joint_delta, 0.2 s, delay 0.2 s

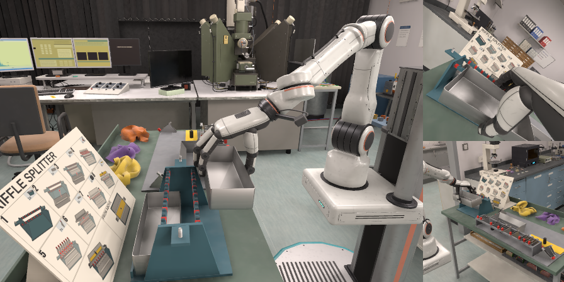R joints -37 -7 122 -62 37 60, 553 258 171, 21 -1 -98, 97 8 21, 102, tips 22 1 177, 30 124 178, 5 125 178, -17 125 173, -39 127 155. Torso joints 415. Base. Camera 610 928 509, -3 -94 -35, -100 3 1

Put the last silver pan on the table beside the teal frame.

R422577544328496756485t498530500i500486500m500493499r500496500l500497501 B500500500
